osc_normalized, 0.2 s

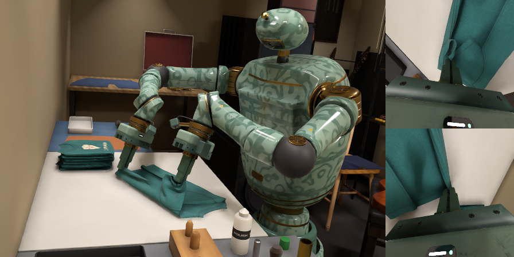R 601 -111 36, 38 9 -92, 89 24 39, 4. L 515 107 71, 39 10 -92, -88 -24 -40, 2. Base. Camera 975 939 443, -49 -84 -24, -87 48 9

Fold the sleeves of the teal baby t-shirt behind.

[-0.032, -0.007, -0.015, 0.013, -0.048, 0.000, 0.90, -0.095, -0.026, -0.046, 0.012, -0.056, 0.000, 0.92, 0.000, 0.000, 0.000]
